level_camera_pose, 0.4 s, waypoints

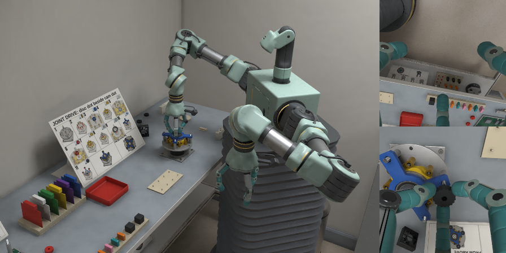R -50 856 1566, -1 100 -1, -84 -1 -54, 23, tips 0 -18 147, 18 10 146, -17 10 146. L 160 736 985, 0 100 0, 25 0 -97, 92, tips 0 54 147, 47 -27 147, -46 -27 146. Base. Camera 1004, 1 47 88, 100 -1 0
R487714641499600499416499446023t500500500i500500500m500500500 L540684496500600500525500403092t500500500i500500500m500500500 B500500500

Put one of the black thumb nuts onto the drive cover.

R488714644500600500420499440008t500505498i493497497m507496497 L540684496500600500526500403092 B500500501
